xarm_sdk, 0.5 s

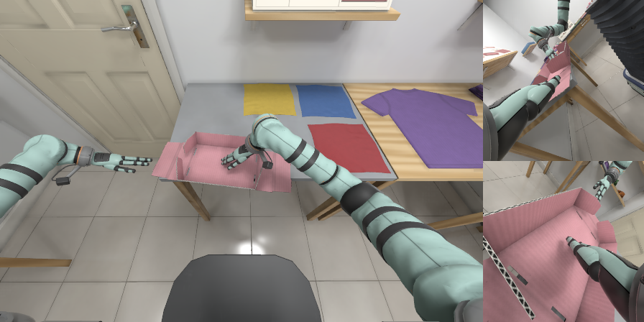R 492 -14 772, 7 -23 -97, 16 96 -22, 25, tips 47 87 63, 23 121 81, 4 128 87. L 466 406 764, 5 -21 -98, -22 95 -22, 24, tips 47 -87 62, 22 -121 81, 4 -127 88. Base. Head 0 45. Camera 179 2 1280, 54 0 -84, 0 -100 0
right.set_servo_cartesian([492.3, -13.8, 771.6, -167.5, 6.2, 172.0])
right.set_gripper_position(259)
right.move_thumb(46.9, 87.2, 62.6)
right.move_index(22.6, 120.9, 81.1)
right.move_middle(3.6, 127.9, 87.1)
left.set_servo_cartesian([466.4, 406.1, 763.8, -167.4, 0.3, -166.8])
left.set_gripper_position(255)
left.move_thumb(46.9, -87.0, 62.0)
left.move_index(22.4, -120.5, 81.4)
left.move_middle(3.6, -127.1, 88.1)
base.move(0.0, 0.0, 0.0)
head.move(0.1, 45.1)

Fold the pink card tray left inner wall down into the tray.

right.set_servo_cartesian([491.7, -16.1, 764.9, -164.8, 5.7, 172.5])
right.set_gripper_position(99)
right.move_thumb(47.1, 87.4, 62.8)
right.move_index(22.6, 120.8, 81.2)
right.move_middle(7.6, 118.8, 94.3)
left.set_servo_cartesian([463.1, 408.3, 758.7, -165.6, -0.1, -166.0])
left.set_gripper_position(260)
left.move_thumb(46.9, -86.8, 62.7)
left.move_index(22.4, -120.6, 81.3)
left.move_middle(3.6, -129.3, 85.3)
base.move(-0.1, 0.0, 0.0)
